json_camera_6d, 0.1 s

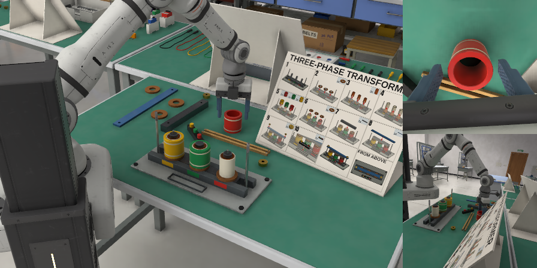R 103 -65 1557, 0 85 53, 99 7 -12, 77. Base. Camera 1620, 0 -85 -52
{"arm": {"position": [0.103, -0.065, 1.557], "rotation": [0.139, -0.521, 0.842, 0.990, 0.070, -0.120], "gripper": 0.077}, "base": [0.000, 0.000, 0.000]}

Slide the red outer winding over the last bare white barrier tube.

{"arm": {"position": [0.104, -0.057, 1.561], "rotation": [0.139, -0.523, 0.841, 0.990, 0.069, -0.121], "gripper": 0.077}, "base": [0.000, 0.000, 0.000]}
